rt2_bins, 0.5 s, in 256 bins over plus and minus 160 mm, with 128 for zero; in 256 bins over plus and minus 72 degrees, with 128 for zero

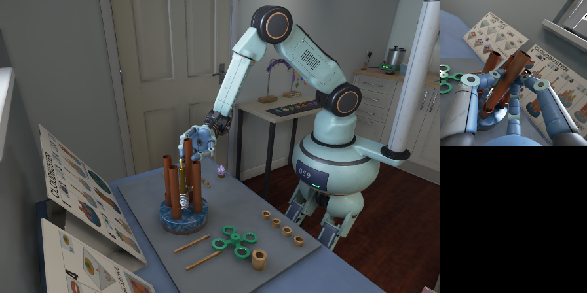R 589 -42 183, 82 57 -2, 57 -82 2, 11, tips 0 -25 147, 3 6 146, -7 6 144. Base. Camera 896 515 509, -54 -72 -43, -80 60 1

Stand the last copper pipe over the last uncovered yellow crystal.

0 128 128 118 128 128 128 255 128 128 128 128 128 128 128 128 128 128 128 128
